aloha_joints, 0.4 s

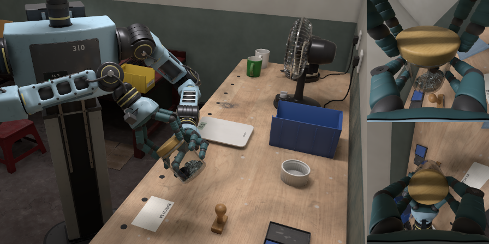R joints 83 4 -82 96 51 -66 -149, 475 192 1039, 48 52 -71, -24 -70 -67, 64, tips 19 -38 130, 19 41 131, -19 42 131, -19 -39 131. L joints -24 45 2 129 -139 9 -135, 503 224 994, 90 -43 -6, -34 -63 -70, 70, tips 18 43 131, 19 -43 131, -19 -44 131, -19 43 131. Torso joints 696. Camera 1196 -66 1527, -81 33 -49, 38 93 1
[-0.415, 0.778, 0.032, 2.250, -2.417, 0.166, -2.348, 0.63, 0.018, 0.043, 0.131, 0.019, -0.043, 0.131, -0.019, -0.044, 0.131, -0.019, 0.043, 0.131, 1.449, 0.063, -1.428, 1.670, 0.893, -1.157, -2.597, 0.57, 0.019, -0.038, 0.130, 0.019, 0.041, 0.131, -0.019, 0.042, 0.131, -0.019, -0.039, 0.131, 0.696]

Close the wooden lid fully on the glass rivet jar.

[-0.416, 0.781, 0.033, 2.250, -2.413, 0.163, -2.346, 0.49, 0.019, 0.005, 0.121, 0.020, 0.013, 0.108, -0.018, 0.013, 0.108, -0.018, -0.014, 0.108, 1.448, 0.066, -1.428, 1.675, 0.892, -1.158, -2.595, 0.69, 0.019, -0.050, 0.131, 0.019, 0.052, 0.131, -0.019, 0.053, 0.131, -0.019, -0.050, 0.131, 0.696]
